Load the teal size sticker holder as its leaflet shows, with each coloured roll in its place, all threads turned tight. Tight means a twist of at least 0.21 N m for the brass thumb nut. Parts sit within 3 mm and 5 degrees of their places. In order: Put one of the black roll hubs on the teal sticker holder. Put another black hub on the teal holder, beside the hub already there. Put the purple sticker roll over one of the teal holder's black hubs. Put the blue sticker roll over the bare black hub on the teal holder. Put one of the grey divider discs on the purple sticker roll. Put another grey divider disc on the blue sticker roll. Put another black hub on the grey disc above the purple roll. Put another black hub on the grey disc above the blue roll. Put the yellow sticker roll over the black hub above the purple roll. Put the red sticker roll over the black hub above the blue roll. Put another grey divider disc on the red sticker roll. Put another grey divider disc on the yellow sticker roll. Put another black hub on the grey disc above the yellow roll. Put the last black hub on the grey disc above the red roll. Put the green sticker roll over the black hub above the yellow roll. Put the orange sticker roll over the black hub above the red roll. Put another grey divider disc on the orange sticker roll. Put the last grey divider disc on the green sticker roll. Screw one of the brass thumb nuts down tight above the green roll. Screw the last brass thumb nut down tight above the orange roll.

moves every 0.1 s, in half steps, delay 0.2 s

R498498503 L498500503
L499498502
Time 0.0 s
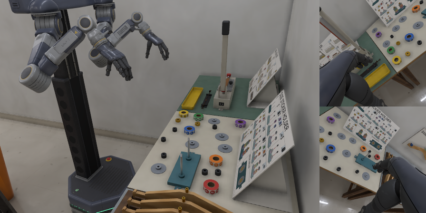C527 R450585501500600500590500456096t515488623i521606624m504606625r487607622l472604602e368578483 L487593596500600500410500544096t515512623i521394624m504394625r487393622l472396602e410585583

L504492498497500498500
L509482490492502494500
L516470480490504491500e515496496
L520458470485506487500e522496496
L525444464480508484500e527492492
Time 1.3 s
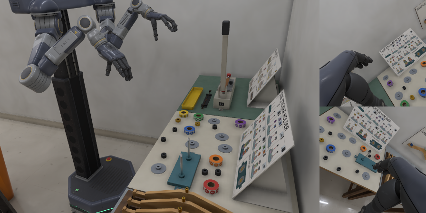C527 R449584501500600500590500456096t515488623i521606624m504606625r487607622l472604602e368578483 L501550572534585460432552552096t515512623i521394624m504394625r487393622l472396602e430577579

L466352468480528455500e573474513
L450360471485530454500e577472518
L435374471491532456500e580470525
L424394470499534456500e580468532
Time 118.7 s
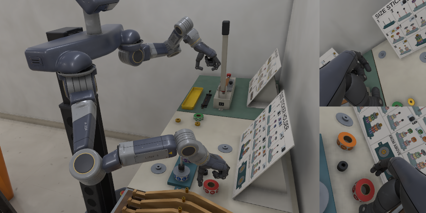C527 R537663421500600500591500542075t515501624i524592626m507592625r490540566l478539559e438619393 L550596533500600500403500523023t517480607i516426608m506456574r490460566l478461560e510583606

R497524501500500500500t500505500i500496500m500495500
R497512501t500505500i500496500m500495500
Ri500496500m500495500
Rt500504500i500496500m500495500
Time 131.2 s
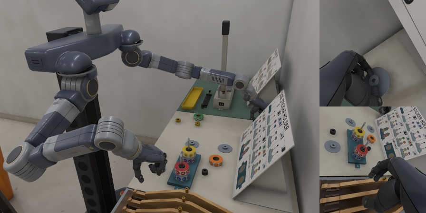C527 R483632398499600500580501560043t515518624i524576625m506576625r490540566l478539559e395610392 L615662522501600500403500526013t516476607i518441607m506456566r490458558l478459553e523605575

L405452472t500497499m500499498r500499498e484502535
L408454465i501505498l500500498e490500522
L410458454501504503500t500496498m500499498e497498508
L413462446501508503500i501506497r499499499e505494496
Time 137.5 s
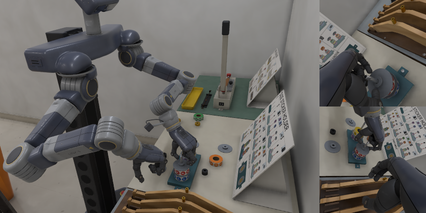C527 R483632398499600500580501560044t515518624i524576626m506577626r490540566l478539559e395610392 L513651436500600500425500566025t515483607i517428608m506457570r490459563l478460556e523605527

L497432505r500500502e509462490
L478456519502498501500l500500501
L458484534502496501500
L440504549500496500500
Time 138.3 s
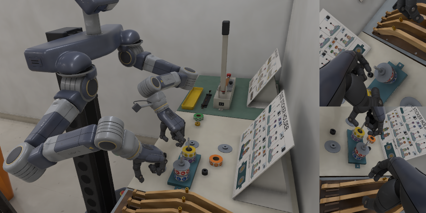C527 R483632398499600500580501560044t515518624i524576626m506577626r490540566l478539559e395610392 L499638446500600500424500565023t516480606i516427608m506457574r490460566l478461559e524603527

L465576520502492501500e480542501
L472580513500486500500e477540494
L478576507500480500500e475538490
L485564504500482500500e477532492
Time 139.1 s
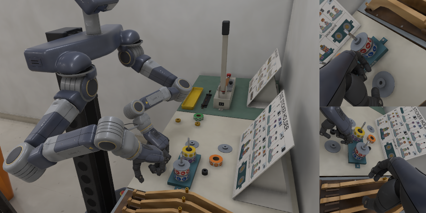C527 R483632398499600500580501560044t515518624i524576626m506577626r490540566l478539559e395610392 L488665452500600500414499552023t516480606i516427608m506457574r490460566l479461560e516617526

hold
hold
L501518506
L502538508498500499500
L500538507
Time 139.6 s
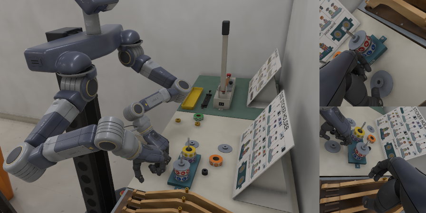C527 R483632398499600500580501560044t515518624i524576626m506577626r490540566l478539559e395610392 L488667452500600500414499551023t516480606i516427608m506457574r490460566l479461560e516618527

L498526503
L499514502
L499508502e501496498
hold
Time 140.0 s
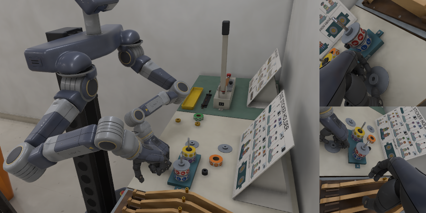C527 R483632398499600500580501560044t515518624i524576626m506577626r490540566l478539559e395610392 L488673453500600500414500551023t516480606i516427608m506457574r490460566l479461560e514620528

hold
hold
Lt501496500i501505500
hold
Lt501495500i501505500
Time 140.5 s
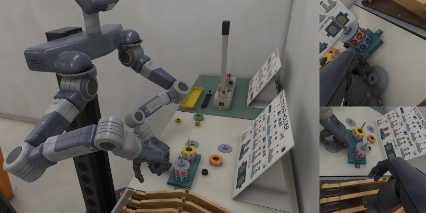C527 R483632398499600500580501560044t515518624i524576626m506577626r490540566l478539559e395610392 L488674453500600500414500551022t516479606i517428608m506457574r490460566l479461560e515619528

Li500505500
Lt500498500i500505500
Lt500498500i500505500
Lt500497500i501505500
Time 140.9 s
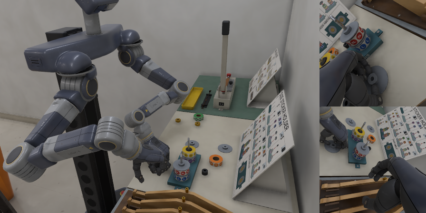C527 R483632398499600500580501560044t515518624i524576626m506577626r490540566l478539559e395610392 L488674453500600500414500551014t517474606i517435608m506457574r490460566l479461560e515620528

Lt500496500i500505500
Lt500500499i500501499
Lt500498499i500503498m500500498r500500498l500500498
Lt501495498i501505497m500500497r500500497
Lm500500497l501500497
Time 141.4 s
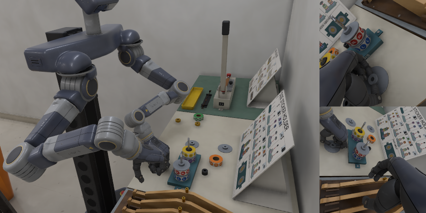C527 R483632398499600500580501560044t515518624i524576626m506577626r490540566l478539559e395610392 L488674453500600500414500551011t517473606i518437608m506457574r490460566l479461560e515620528

Lt500494498i501507497m500500497r500500497l501499497
Lt500497499i501505499m500500497r500500497
Li501505498m500500497l501500498
Li501506498m500500497r500500497l500500498
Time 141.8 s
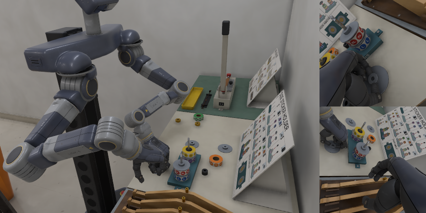C527 R483632398499600500580501560044t515518624i524576626m506577626r490540566l478539559e395610392 L488674453500600500414500551009t518471606i518437608m506457570r490460563l479460556e515620528

Lm500500497l500500498
L501496503t500499499i501504498m500500497r500499497
L501488503m500499498r500499499l500499499
L499472502t499499499m500499500r500498499
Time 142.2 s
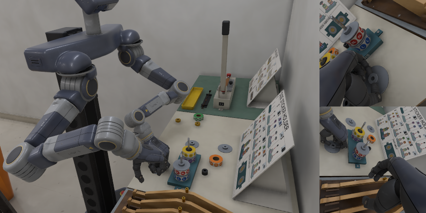C527 R483632398499600500580501560044t515518624i524576626m506577626r490540566l478539559e395610392 L488674453500600500414500551009t518471607i518437608m506457567r490460560l479460554e515619528

L499458502r500499500l500499500
L508446506
L524440511500502500500e523472508
L539432517500504500500e533464522
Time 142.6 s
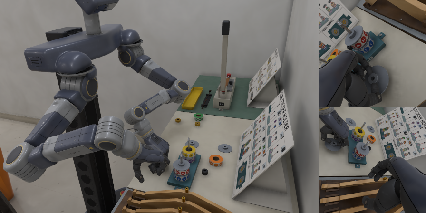C527 R483632398499600500580501560044t515518624i524576626m506577626r490540566l478539559e395610392 L489667453500600500414500551010t517471607i518437608m506456566r490458558l478459553e516617528

L550420519500506500500e536460532
L558416522500506500500e535458538
L566420523
L572436522
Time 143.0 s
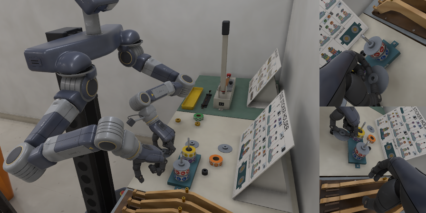C527 R483632398499600500580501560044t515518624i524576626m506577626r490540566l478539559e395610392 L498651456500600500416500554010t517471607i518437608m506456566r490458559l478459553e524609535

L576458520
L572480515e515482546
L563494511
L542500506t500499499m500500501r500500501l500500501
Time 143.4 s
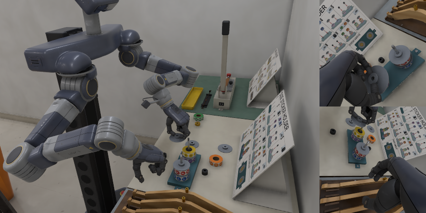C527 R483632398499600500580501560044t515518624i524576626m506577626r490540566l478539559e395610392 L514639461500600500416500555010t517471607i518437608m506456566r490458559l478459553e528604545

L518500502i500504499
L503500502
hold
hold
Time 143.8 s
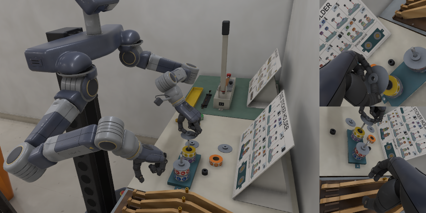C527 R483632398499600500580501560044t515518624i524576626m506577626r490540566l478539559e395610392 L521639462500600500416500555010t517471607i518437608m506456567r490458560l478459554e528603549

L497506505
L497514505
L498514503
L498510503
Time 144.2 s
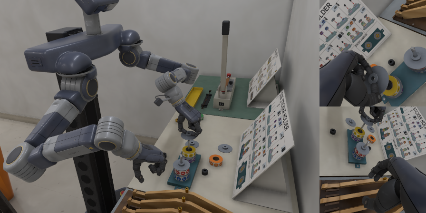C527 R483632398499600500580501560044t515518624i524576626m506577626r490540566l478539559e395610392 L521640462500600500416500555010t517471607i518437608m506456567r490458560l478459554e528604549

L498508503
L499510502
L501514503
L498520503
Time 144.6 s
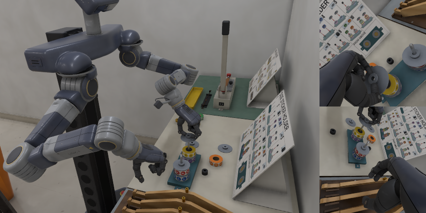C527 R483632398499600500580501560044t515518624i524576626m506577626r490540566l478539559e395610392 L521643462500600500416500555010t517471607i518437608m506456567r490458560l478459554e527606549

L498528503
L499534502e497508505
L501536503
L501534503
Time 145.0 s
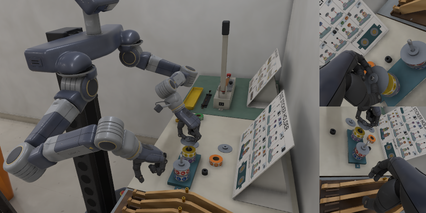C527 R483632398499600500580501560044t515518624i524576626m506577626r490540566l478539559e395610392 L521648462500600500416500555010t517471607i518437608m506456567r490458560l478459554e526608550

L498526503
L498516503
hold
L499502502
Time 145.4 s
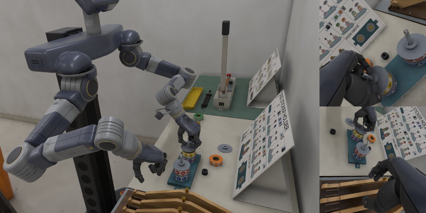C527 R483632398499600500580501560044t515518624i524576626m506577626r490540566l478539559e395610392 L521655462500600500416500555010t517471607i518437608m506456567r490458560l478459554e525610552

hold
hold
R498498503501500498500 L499496502
Lt500499500i500501500
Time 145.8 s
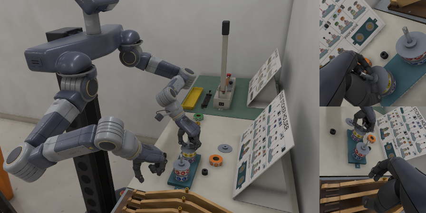C527 R483632398499600500580501560044t515518624i524576626m506577626r490540566l478539559e395610392 L521656462500600500416500555010t517471607i518437608m506456567r490458560l478459554e525611552

R499498502 L498496503t500501500i500499500
R502498504 L498496503t500503500i500498500
R521500519 L499494502t500504501i500497499
R543500536500498500500 L499492502t499505501i499496500
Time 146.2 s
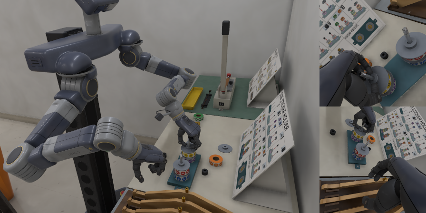C527 R483632398500600500580500560044t515518624i524576626m506577626r490540566l478539559e395611392 L521655462500600500416500555011t517472607i517436609m506456567r490458560l478459554e525611552

R563504550500496500500r500501500 L501484503t499507500i499491499m500501503r500500502l500501502
R576508556498496499500e566492474 L501470503t499505499m500501505r500500503l501502503
R582512558498496499500e573492477 L499454502t500502499i500495499m500500505l500501504
R582516553e579496483 L497442501i500499500m500500504r500500502l501501503
